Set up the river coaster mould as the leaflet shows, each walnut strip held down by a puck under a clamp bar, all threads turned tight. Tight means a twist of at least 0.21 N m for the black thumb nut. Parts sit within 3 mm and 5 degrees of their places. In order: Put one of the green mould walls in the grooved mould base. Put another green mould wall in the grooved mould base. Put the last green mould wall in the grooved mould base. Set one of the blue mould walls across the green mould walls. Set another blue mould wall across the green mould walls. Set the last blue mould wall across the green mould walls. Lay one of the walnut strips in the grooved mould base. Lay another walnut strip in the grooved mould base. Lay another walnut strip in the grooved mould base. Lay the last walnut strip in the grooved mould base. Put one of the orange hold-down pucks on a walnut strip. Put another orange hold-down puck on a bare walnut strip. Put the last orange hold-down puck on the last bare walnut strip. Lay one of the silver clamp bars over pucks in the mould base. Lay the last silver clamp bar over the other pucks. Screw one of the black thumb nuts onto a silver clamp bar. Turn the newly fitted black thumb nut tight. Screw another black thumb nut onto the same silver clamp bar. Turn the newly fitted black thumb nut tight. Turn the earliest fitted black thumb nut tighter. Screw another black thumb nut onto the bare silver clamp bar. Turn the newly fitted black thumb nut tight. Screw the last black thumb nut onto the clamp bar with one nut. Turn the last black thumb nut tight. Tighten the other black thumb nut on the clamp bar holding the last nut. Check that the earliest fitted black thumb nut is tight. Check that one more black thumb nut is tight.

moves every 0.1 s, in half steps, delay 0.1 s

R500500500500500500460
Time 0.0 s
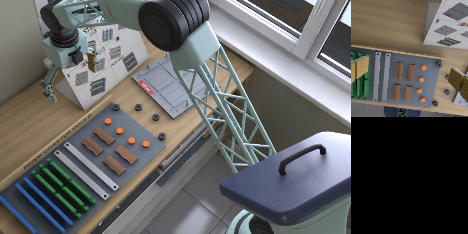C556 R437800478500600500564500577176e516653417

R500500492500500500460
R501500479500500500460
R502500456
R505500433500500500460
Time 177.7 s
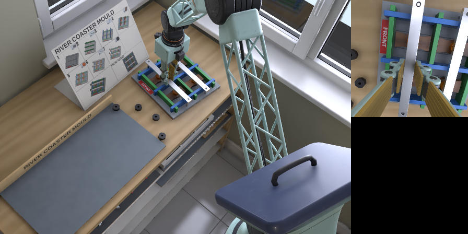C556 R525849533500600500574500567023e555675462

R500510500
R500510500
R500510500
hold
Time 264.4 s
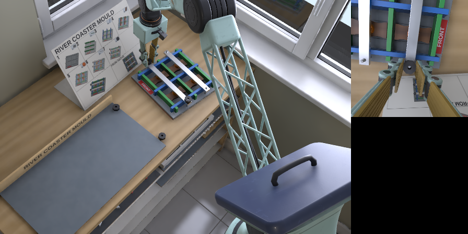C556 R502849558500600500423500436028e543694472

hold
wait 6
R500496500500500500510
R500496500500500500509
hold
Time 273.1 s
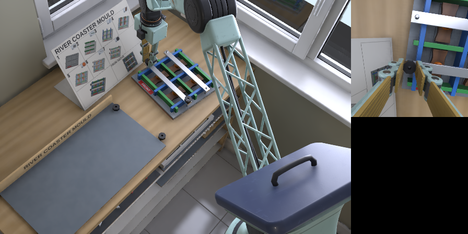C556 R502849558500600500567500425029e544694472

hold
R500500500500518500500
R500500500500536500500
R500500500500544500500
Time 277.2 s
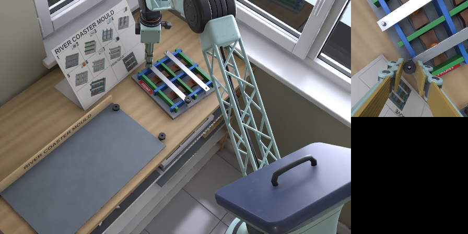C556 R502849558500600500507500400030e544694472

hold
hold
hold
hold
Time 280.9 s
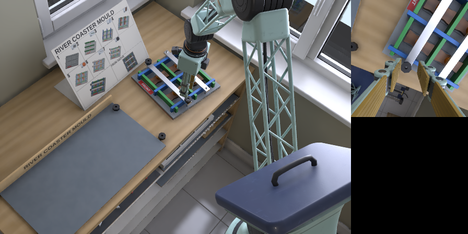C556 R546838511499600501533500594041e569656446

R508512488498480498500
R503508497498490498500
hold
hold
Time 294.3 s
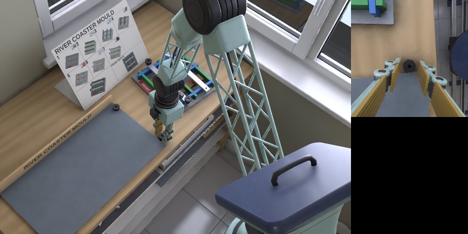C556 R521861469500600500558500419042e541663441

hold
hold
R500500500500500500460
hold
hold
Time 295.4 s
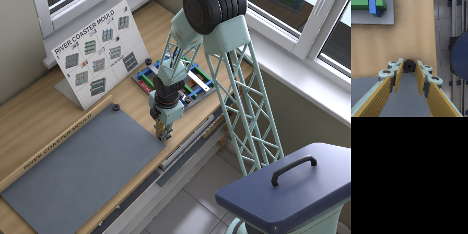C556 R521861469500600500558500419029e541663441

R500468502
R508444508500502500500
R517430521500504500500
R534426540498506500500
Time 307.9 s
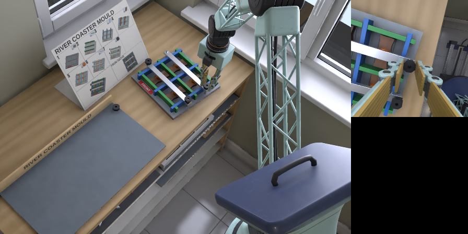C556 R568846528500600500569500427029e581665460

R500500500500582500500
R500500500500582500500
R500500500500584500500
R500500500500584500500
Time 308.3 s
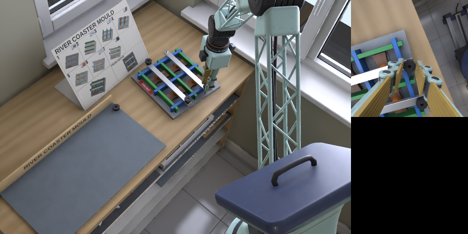C556 R568846528500600500514500401029e581665460

R500500500500582500500
R500500500500582500500
R500500500500582500500
R500500500500584500500
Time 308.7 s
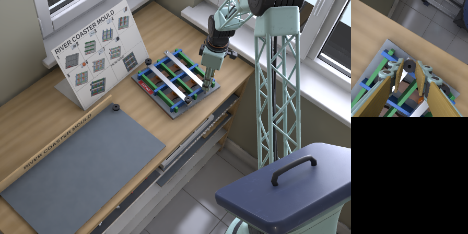C556 R568846528500600500454500411029e581665460

R500500500500584500500
R500500500500582500500
R500500500500560500500
R500500500500528500500
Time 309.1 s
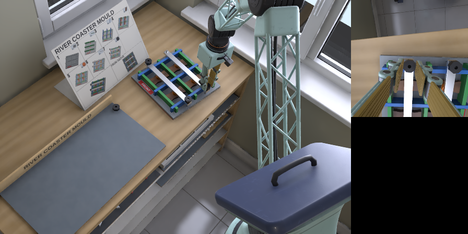C556 R568846528500600500412500452029e581665460

hold
hold
R500500500500500500510
R500500500500500500509
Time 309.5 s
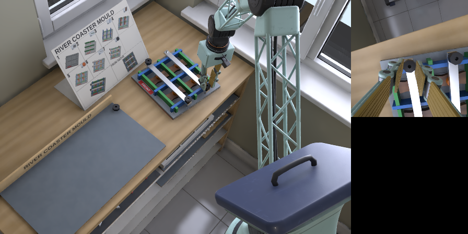C556 R568846528500600500409500458029e581665460

hold
hold
R500500500500492500500
R500500500500462500500
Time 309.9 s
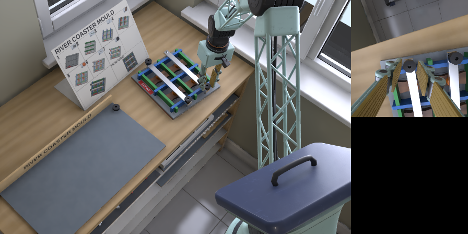C556 R568846528500600500409500458038e581665460

R500500500500432500500
R500500500500420500500
R500500500500418500500
R500500500500416500500
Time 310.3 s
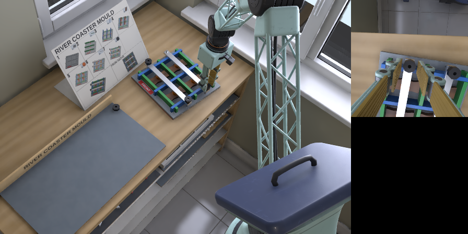C556 R568846528500600500439500420038e581665460

R500500500500416500500
R500500500500418500500
R500500498500418500500
R500500498500418500500
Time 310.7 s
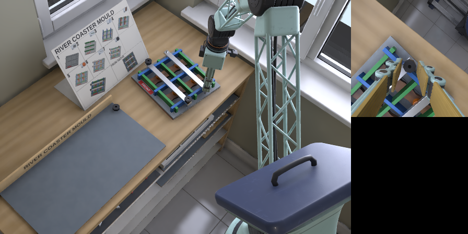C556 R568846528500600500489500401038e581665460

R500500500500418500500
R500500500500418500500
R500500500500416500500
R500500500500416500500
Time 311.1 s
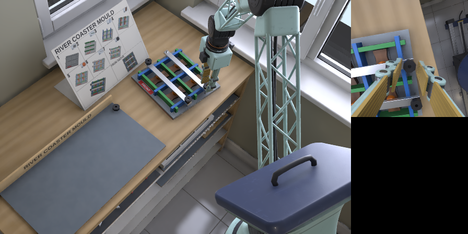C556 R568846528500600500549500413038e581665460

R500500500500418500500
R500500500500418500500
R500500500500418500500
R500500500500418500500
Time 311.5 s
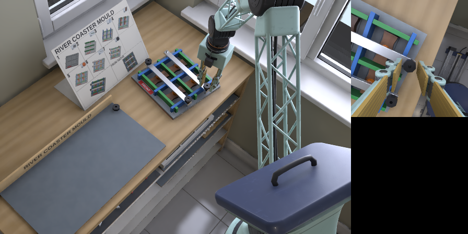C556 R568846527500600500593500464038e581665460

R500500500500418500500
R502500500500418500500
R502500500500418500500
R500500500500418500500
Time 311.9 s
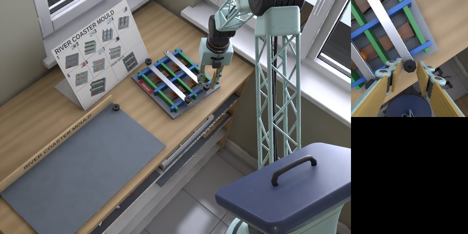C556 R568846527499600500597500524038e581665460

R500500500500416498500
R500500500500416498500
R500500500500418500500
R500500502500418500500
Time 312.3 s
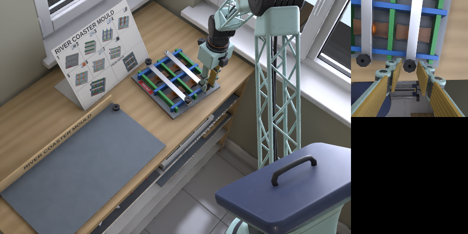C556 R568846527500600500565500576038e581665460

R500500502500418500500
R500500500500418500500
R500500500500418500500
R500500500500418500500
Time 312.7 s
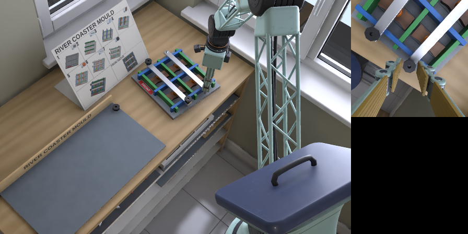C556 R568846528500600500509500600038e581665460

R500502500500418500500
R500500500500416500500
R500500500500416500500
R500500500500418500500
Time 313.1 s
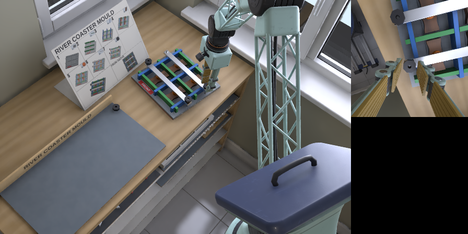C556 R568846528500600500450500586038e581665460

R500500500500418500500
R500500500500418500500
R500500500500434500500
R500500500500464500500
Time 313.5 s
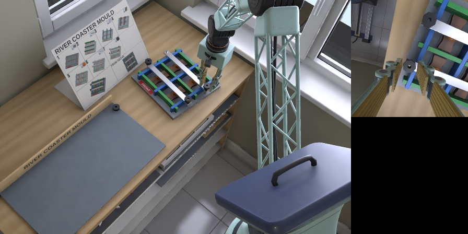C556 R568846528500600500413500549038e581665460

hold
hold
R500500500500502500485
hold
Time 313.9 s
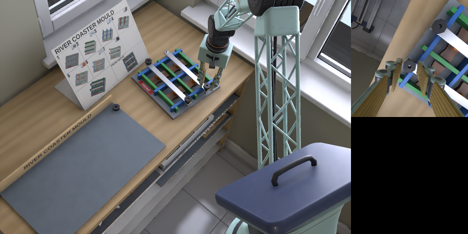C556 R568846528500600500406500534038e581665460

hold
hold
hold
hold
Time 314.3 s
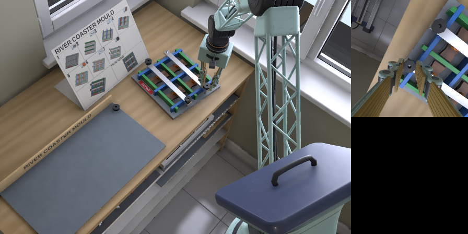C556 R568846528500600500406500534029e581665460

R500500500500504500492
R500500500500532500500
R500500500500562500500
R500500500500580500500
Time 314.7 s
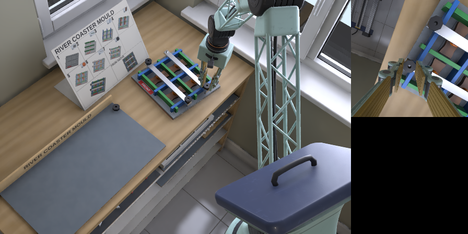C556 R568846528500600500413500549029e581665460

R500500500500582500500
R500500500500582500500
R500500500500582500500
R500500500500584500500
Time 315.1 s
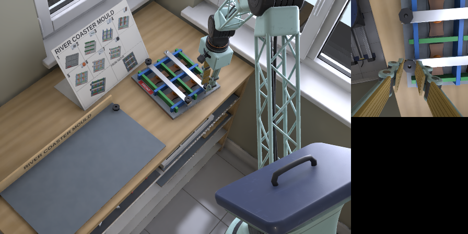C556 R568846528500600500463500593029e581666461

R500500500500584500500
R500500500500582500500
R500500500500582500500
R500500500500582500500
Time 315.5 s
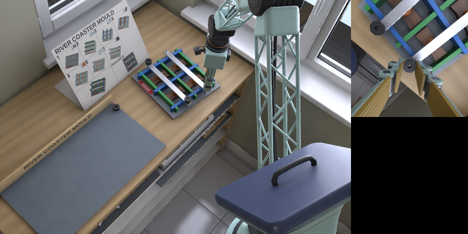C556 R568846528500600500524500597029e581666461

R500500500500582500500
R500500500500584500500
R500500500500584500500
R500500500500582500500
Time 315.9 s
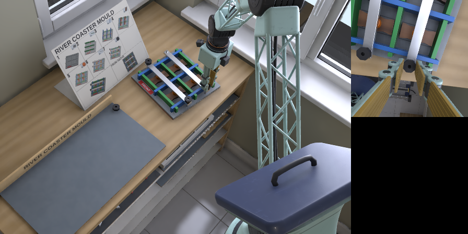C556 R568846528500600500571500571029e581666461

R500500500500582500500
R500500500500582500500
R500500500500582500500
R500500500500584500500
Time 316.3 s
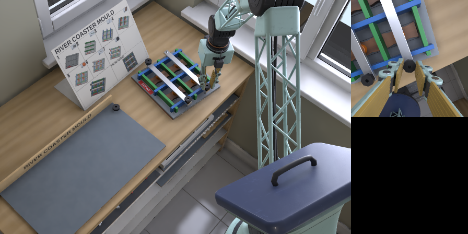C556 R568846528500600500599500510029e581666461

R500500500500584500500
R500500500500582500500
R500500500500582500500
R498500500500582500500
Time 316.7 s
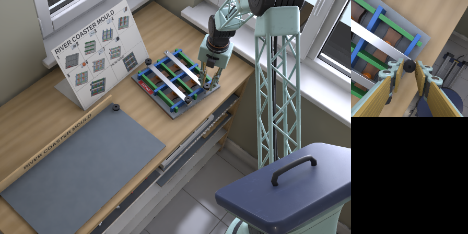C556 R568846528500600500587500451029e581665461

R498500500500582500500
R500500500500582500500
R500500500500584500500
R500500500500584500500
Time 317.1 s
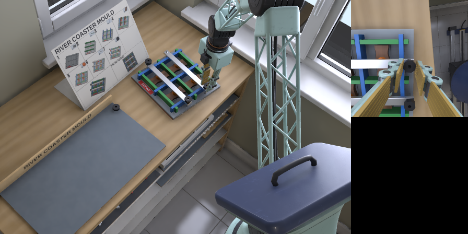C556 R568846528500600500542500409029e581665460

R498500500500582500500
R498500500500582500500
R500500500500582500500
R500500500500584500500
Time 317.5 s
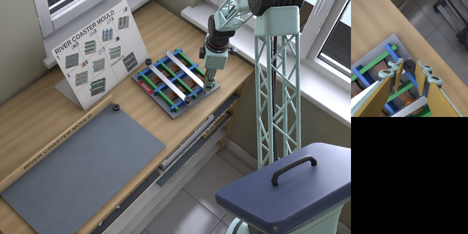C556 R568846528500600500483500402029e581666460

R500500500500584500500
R498500500500582500500
R500500500500582500500
R500500500500582500500
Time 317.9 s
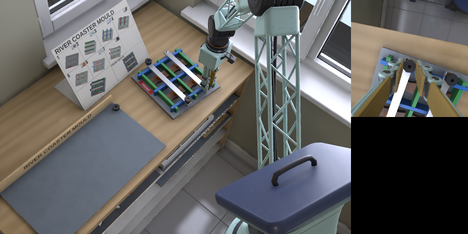C556 R568846528500600500429500430029e581666461

R500500500500572500500
R500500500500542500500
hold
hold
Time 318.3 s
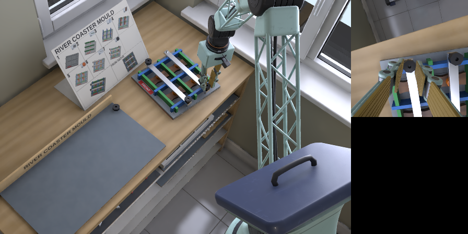C556 R568846528500600500409500458029e581666461

R500500500500500500510
R500500500500500500509
hold
hold
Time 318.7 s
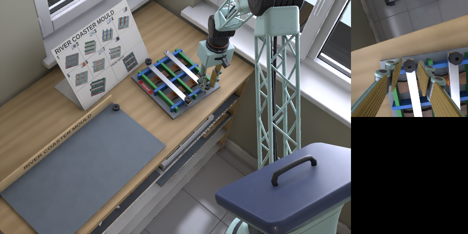C556 R568846528500600500409500458039e581666461

hold
R500500500500476500500
R500500500500442500500
R498500500500422500500
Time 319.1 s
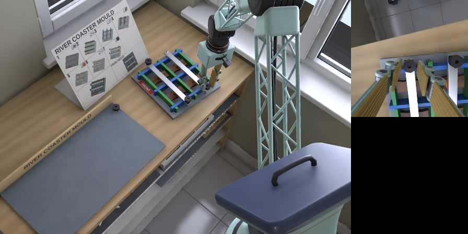C556 R568846528500600500419500441038e581666461

R498500500500418500500
R500500500500416500500
R502500500500416500500
R500500500500418500500
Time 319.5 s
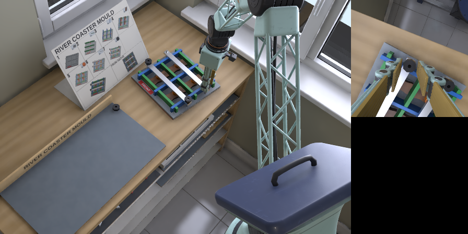C556 R568846528500600500469500405038e581666461

R500500500500418500500
R500500498500418500500
R500500498500418500500
R500500500500418500500
